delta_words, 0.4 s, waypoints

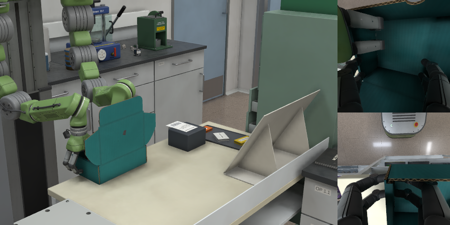R -317 772 1569, 0 100 1, 67 -1 75, 5, tips 18 -14 130, 18 7 129, -18 7 129, -18 -14 129. L -211 730 1577, -19 95 -25, 65 31 69, 126, tips 18 69 147, 18 -78 144, -18 -76 144, -18 68 148. Base. Camera 1607, 0 33 94, 100 0 0

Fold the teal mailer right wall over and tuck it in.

R near 1 tipaway 0 close 5t500511493i500484488m500484488r500519489 L right 3 up 64 away 22 tipaway 7 cw 1 tipright 4 close 30t500491500i500527503m500526502r500482499 B500500500
